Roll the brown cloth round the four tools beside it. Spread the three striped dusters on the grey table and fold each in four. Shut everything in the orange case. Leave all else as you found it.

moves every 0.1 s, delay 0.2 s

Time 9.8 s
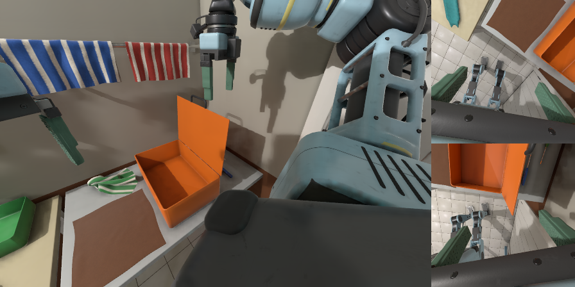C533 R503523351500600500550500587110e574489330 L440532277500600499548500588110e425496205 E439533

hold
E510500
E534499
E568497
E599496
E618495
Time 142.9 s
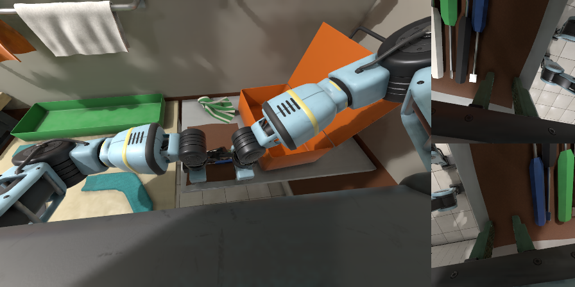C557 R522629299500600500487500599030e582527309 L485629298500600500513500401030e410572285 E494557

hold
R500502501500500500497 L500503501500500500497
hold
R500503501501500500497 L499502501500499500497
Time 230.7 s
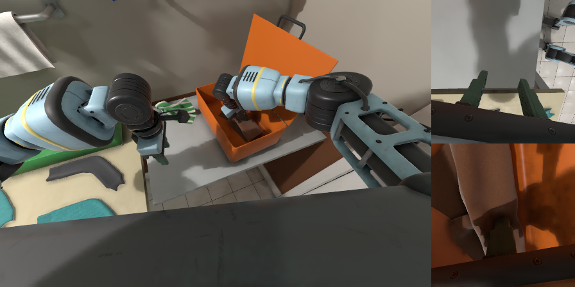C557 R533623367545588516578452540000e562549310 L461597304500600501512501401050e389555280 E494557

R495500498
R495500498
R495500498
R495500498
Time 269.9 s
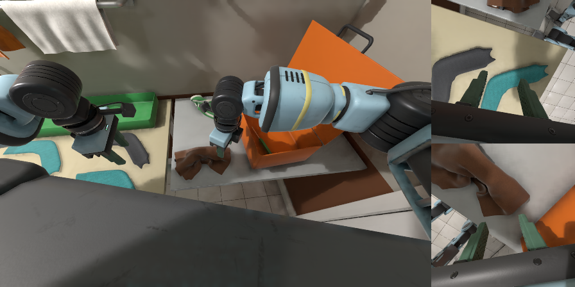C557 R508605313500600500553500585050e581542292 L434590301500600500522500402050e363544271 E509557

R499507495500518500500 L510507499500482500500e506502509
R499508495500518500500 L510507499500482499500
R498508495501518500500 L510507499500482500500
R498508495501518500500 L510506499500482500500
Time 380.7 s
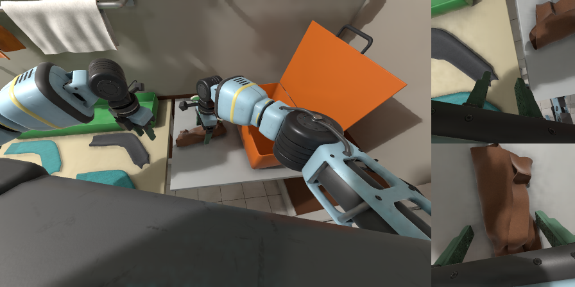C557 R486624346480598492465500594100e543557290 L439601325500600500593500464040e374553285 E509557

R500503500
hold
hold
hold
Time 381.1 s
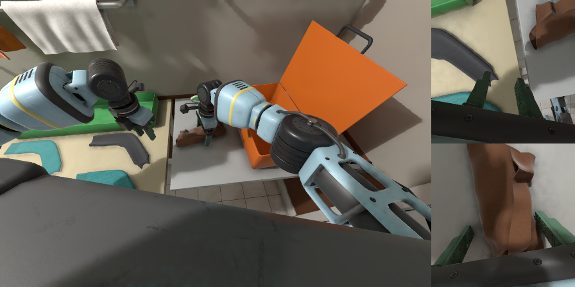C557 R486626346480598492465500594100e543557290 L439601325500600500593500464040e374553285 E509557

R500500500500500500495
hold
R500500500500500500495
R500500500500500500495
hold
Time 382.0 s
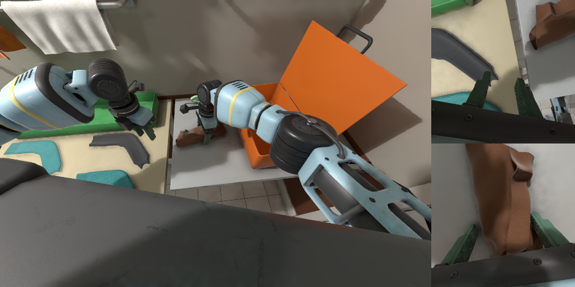C557 R486626346480598492465500594085e543557290 L439601325500600500593500464040e374553285 E509557

R500500500500500500495
hold
R500500500500500500495
R500500500
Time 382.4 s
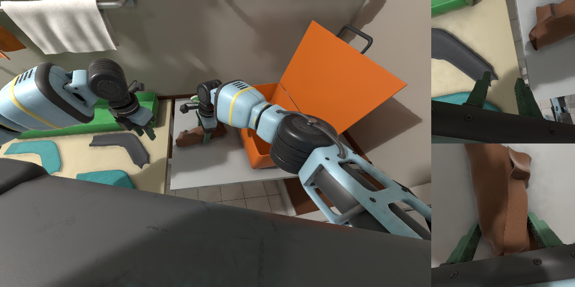C557 R486626346480598492465500594075e543557290 L439601325500600500593500464040e374553285 E509557

R500500500500500500495
hold
R500500500500500500495
hold
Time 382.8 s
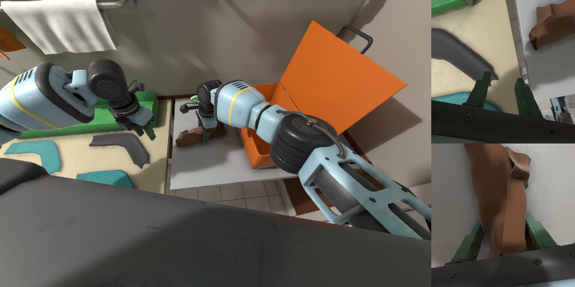C557 R486626346480598492465500594065e543557290 L439601325500600500593500464040e374553285 E509557

R500500500500500500495
hold
R500500500500500500497
hold
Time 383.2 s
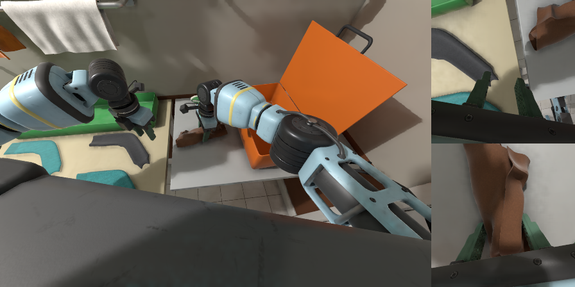C557 R486626346480598492465500594056e543557290 L439601325500600500593500464040e374553285 E509557

hold
R500500500500500500495
hold
R500500500500500500495
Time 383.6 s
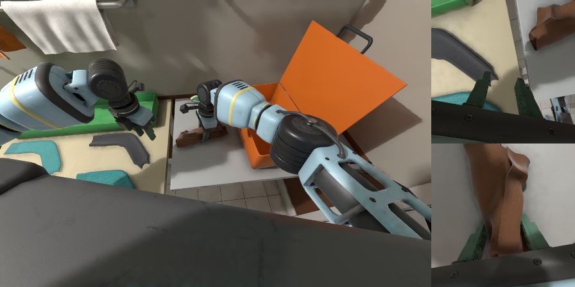C557 R486626346480598492465500594048e543557290 L439601325500600500593500464040e374553285 E509557

hold
R500500500500500500495
hold
R500501500500500500495
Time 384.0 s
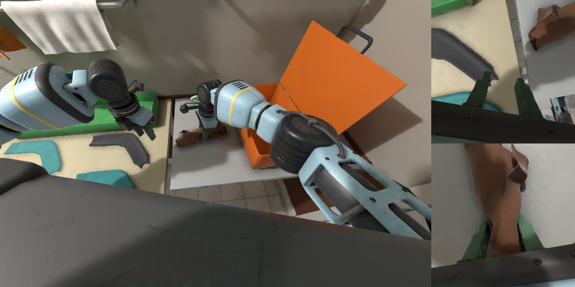C557 R486626346480598492465500594040e543557290 L439601325500600500593500464040e374553285 E509557

hold
R500501500500500500495
hold
R500501500500500500495
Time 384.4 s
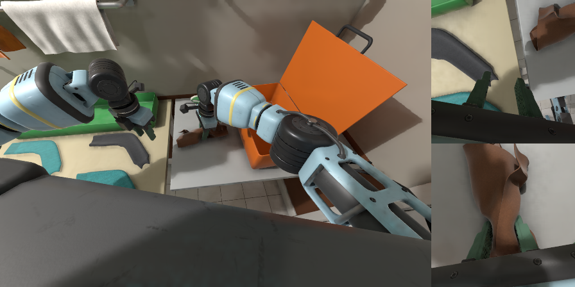C557 R486626346480598492465500594031e543557290 L439601325500600500593500464040e374553285 E509557

hold
R500501500500500500495
hold
R500501500500500500495
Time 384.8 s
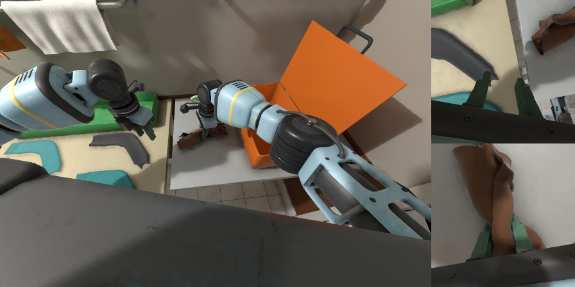C557 R486626346480598493465500594025e543557290 L439601325500600500593500464040e374553285 E509557

hold
R500500500500500500495
hold
R500500500500500500495
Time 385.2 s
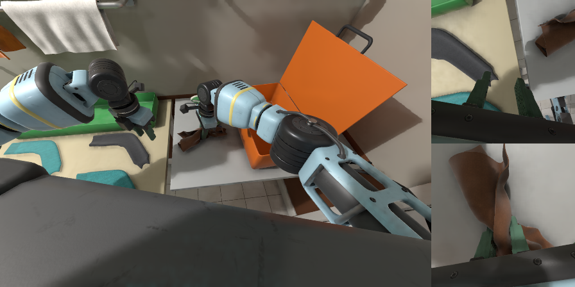C557 R486626346480598493465500594017e543557290 L439601325500600499593500464040e374553285 E509557

hold
R500501500500500500495 L500500500
hold
R500502500500500499496
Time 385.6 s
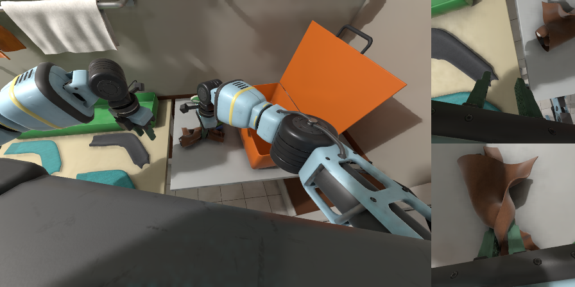C557 R486626346479598492465500594013e543557290 L439601325500600500593500464040e374553285 E509557

hold
hold
hold
R500502500500500500497
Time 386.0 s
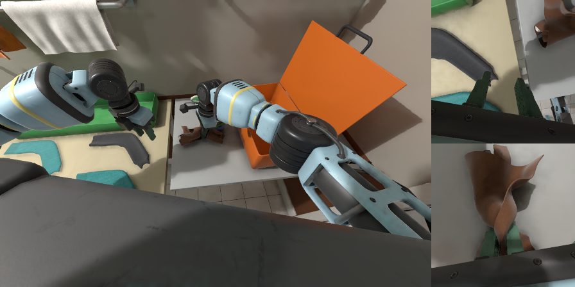C557 R486626346480598493465500594011e542557290 L439601325500600500593500464040e374553285 E509557

R500501500
R500499499
R501496499
R501493499500500500497
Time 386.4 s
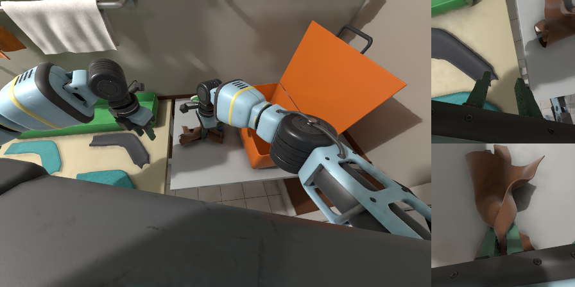C557 R486626345480598492465500594010e543557290 L439601325500600499593500464040e374553285 E509557

R501491499
R501490499e507492504
R501490499e506491504
R501489499
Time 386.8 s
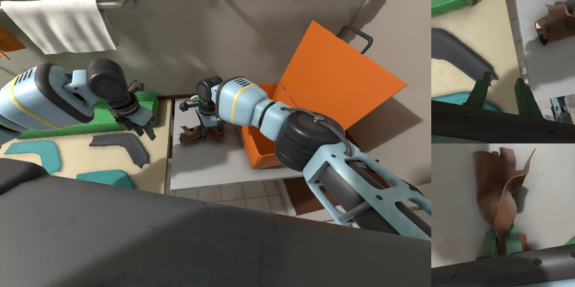C557 R486622345480598492465500594010e546555291 L439601325500600500593500464040e374553285 E509557

R501489499
R501490499
R501490499
R501491498
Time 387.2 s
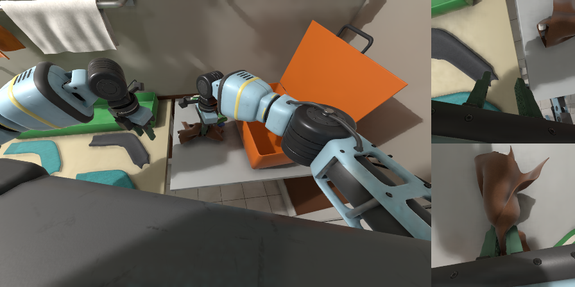C557 R487618344480598492465500594010e548552292 L439601324500600500593500464040e374553285 E509557

R501491499
R501490499
R501491499
R501493499
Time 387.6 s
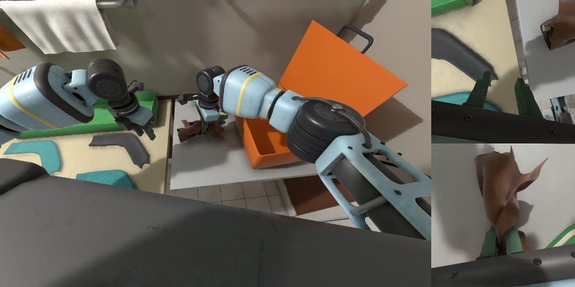C557 R487614344480598492465500594010e550550293 L439601324500600500593500464040e374553285 E509557

R500496499
R500498500
hold
hold
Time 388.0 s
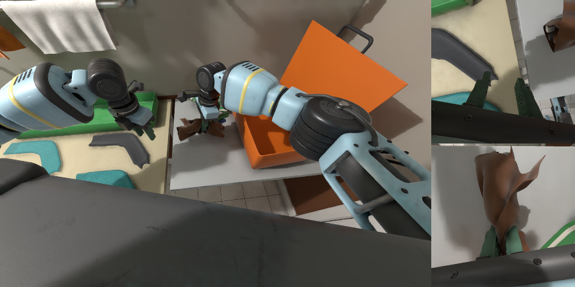C557 R487612343480598492465500594010e551549293 L439601324500600499593500464040e374553285 E509557

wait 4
R500500497500501500500
R500500493500503500500
R500501489500505500500
R500502487500506500500
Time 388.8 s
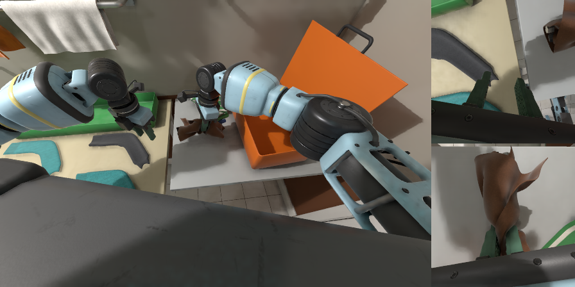C557 R487612342480598493466500594010e553550293 L439601324500600499593500464040e374553285 E509557

R500502486500507500500
R500502486500507500500
R500502485500507500500
R500502485500507500500e513498500
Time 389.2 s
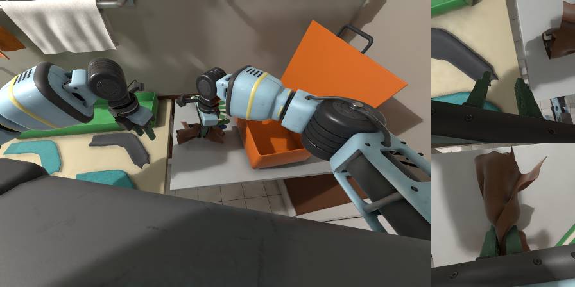C557 R487613336479598494476500597010e560551293 L439601324500600500593500464040e374553285 E509557

R500504488500505500500
R500507490500503500500
R500510492
R500511493
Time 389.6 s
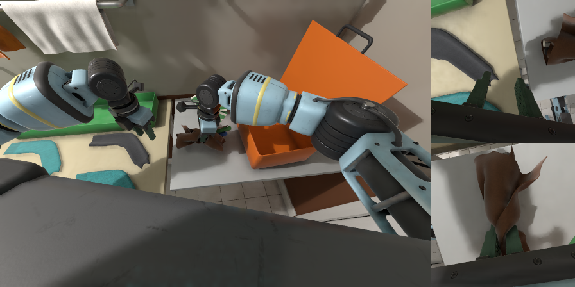C557 R487615330479598496484500599009e564551293 L439601325500600500593500464040e374553285 E509557

R501511494
R501511495
R500509497
R500508499
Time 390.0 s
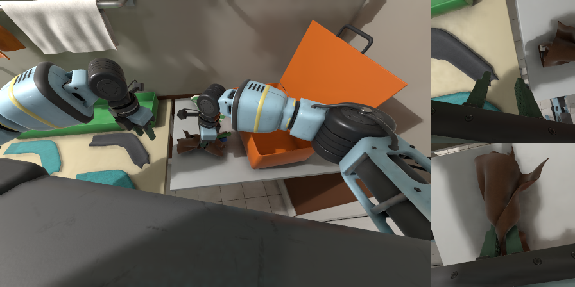C557 R487620327478598496484500599010e565554293 L439601324500600499593500464040e374553285 E509557

R500508500
R500508499
R500506499
R500504500
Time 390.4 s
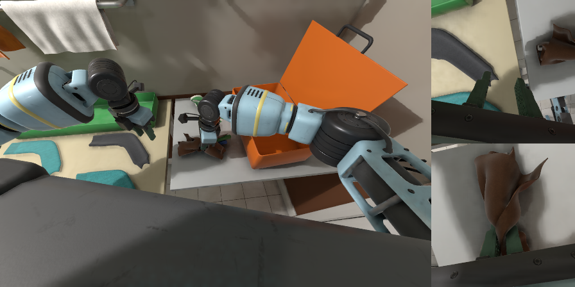C557 R487623327478598496484500599010e565556292 L439601324500600499593500464040e374553285 E509557

R500502500
hold
hold
hold
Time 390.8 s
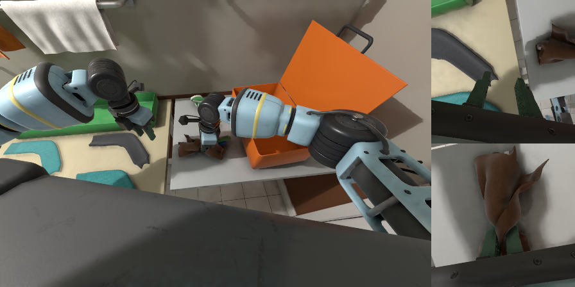C557 R487625327478598496484500599010e564557292 L439601325500600500593500464040e374553285 E509557

hold
R500500500501500500514
hold
R500500500500501500520
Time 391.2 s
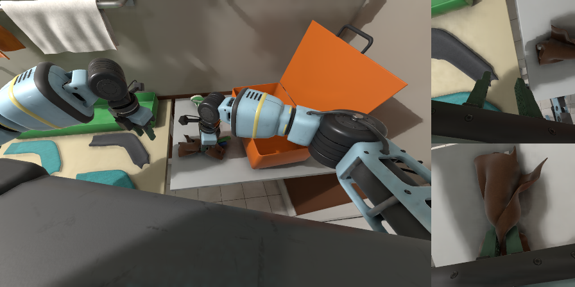C557 R487625327478598496484500599018e565557292 L439601324500600500593500464040e374553285 E509557

R500499501500501500500
R501498500500500500509
R501494500
R502490500501500500505
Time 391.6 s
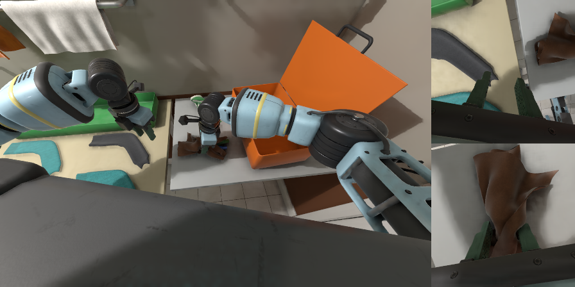C557 R487624327478598497484500599046e565556292 L439601324500600499593500464040e374553285 E509557

R502486501
R503485500500500500505e504489502
R505485500499502499500
R508485500499504498500
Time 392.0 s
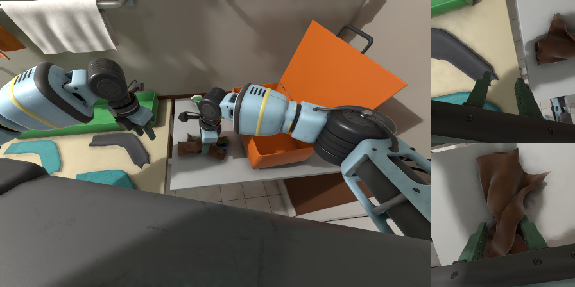C557 R488619327478598498484499599056e567553293 L439601325500600500593500464040e374553285 E509557

R514485499500508497500
R519484499500512496500
R522484498499514496500
R523485498499514495497
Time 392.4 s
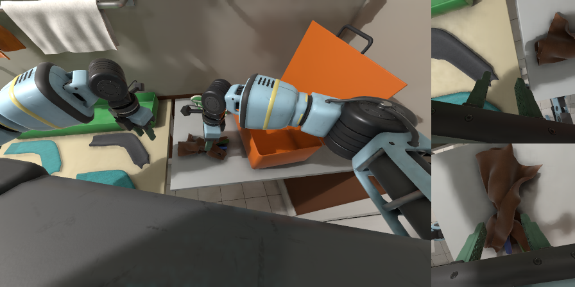C557 R494612327482598499496500600056e571548293 L439601325500600499593500464040e374553285 E509557

R523485498499515495500e515485499
R523485498499514495500e514484499
R523485498499514495500
R523485497499515495500
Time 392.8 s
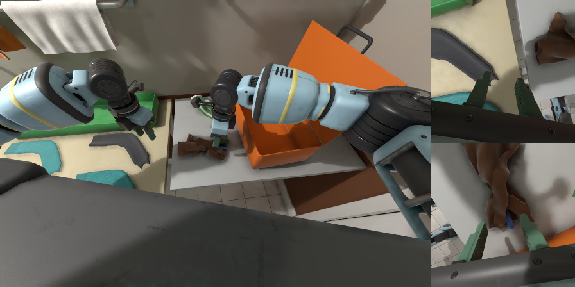C557 R504606326489599501518501598053e578542293 L439601325500600499593500464040e374553285 E509557

R523484498499515495500
R523486498499514495500
R518488498499511495497
R513491499499508497500
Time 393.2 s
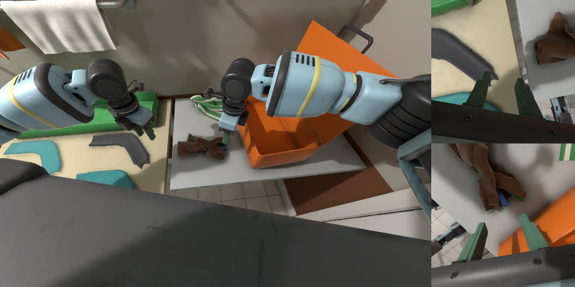C557 R514599325497600501539500592053e584537291 L439601325500600500593500464040e374553285 E509557

R506496499
R502499500500501499500
R500500500
hold
